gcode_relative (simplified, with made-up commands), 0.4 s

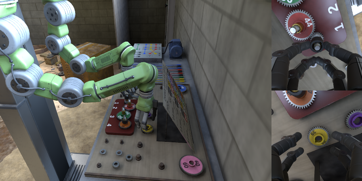R 538 -105 71, -1 0 -100, 39 92 0, 59, tips 18 -37 146, 18 38 147, -18 37 146, -18 -37 147. L 426 110 83, -1 1 -100, -89 46 1, 21, tips 19 19 145, 18 -18 146, -18 -6 146, -18 4 146. Base. Camera 585 -766 656, -11 84 -53, 99 11 -4

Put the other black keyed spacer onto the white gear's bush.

T1 G91 G1 X3.4 Y2.2 Z-1.5 A-0.2 B0.0 C1.6 S58.6
T2 G91 G1 X-0.2 Y0.2 Z-3.7 A0.0 B0.0 C0.0 S6.4
